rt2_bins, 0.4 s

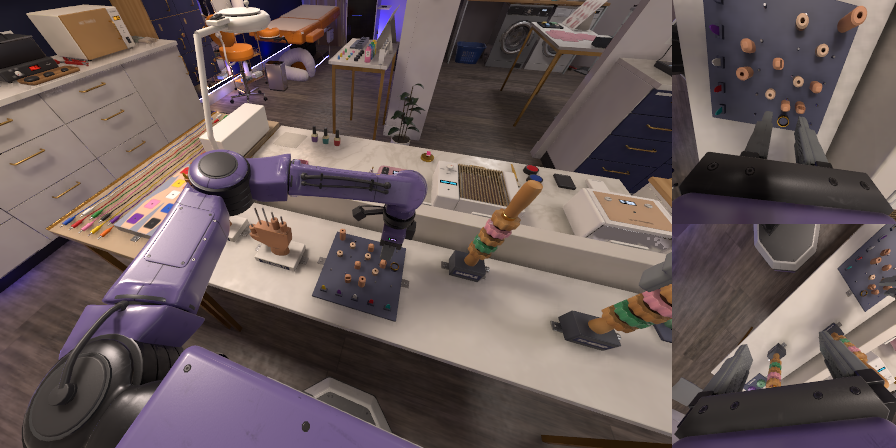R 320 -300 395, 0 0 -100, 50 87 0, 94. L 497 14 99, -1 1 -100, 100 5 -1, 33. Base. Camera 123 26 617, 61 22 -76, 34 -94 0

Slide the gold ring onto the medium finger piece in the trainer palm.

0 128 128 128 128 128 128 0 130 115 112 128 128 128 166 128 128 128
